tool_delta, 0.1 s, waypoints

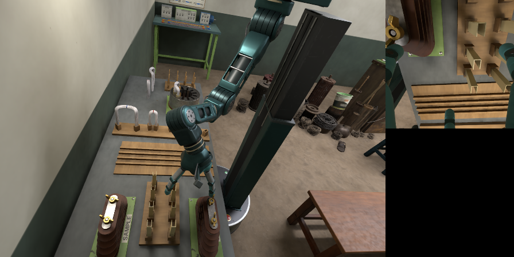R 79 551 381, -1 100 -1, -88 0 47, 148, tips 0 -81 154, 73 42 152, -73 42 153. Base. Camera 699, 10 64 76, 99 -16 0

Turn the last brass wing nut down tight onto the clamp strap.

R506480500500499500500t500497499i500500500m501500500 B500500501
